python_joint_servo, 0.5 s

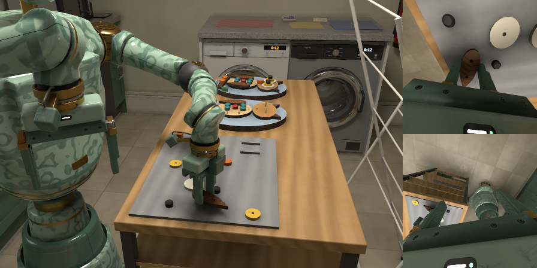R joints 128 52 -103 99 -112 121 -135, 482 -284 267, 0 0 -100, -65 -76 0, 110. L joints 82 11 -79 74 110 -113 -90, 539 33 40, -1 -1 -100, 14 99 -1, 36. Torso joints 306. Base. Camera 912 -630 594, -44 77 -45, 87 49 -2
right.servo_j([2.235, 0.904, -1.791, 1.721, -1.959, 2.114, -2.360])
right.gripper.move(0.110)
left.servo_j([1.436, 0.193, -1.377, 1.287, 1.923, -1.970, -1.573])
left.gripper.move(0.036)
torso.move(0.306)
base.move(0.000, 0.000, 0.000)

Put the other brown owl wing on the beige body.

left.servo_j([1.578, 0.415, -1.442, 1.540, 2.106, -1.997, -1.049])
left.gripper.move(0.027)
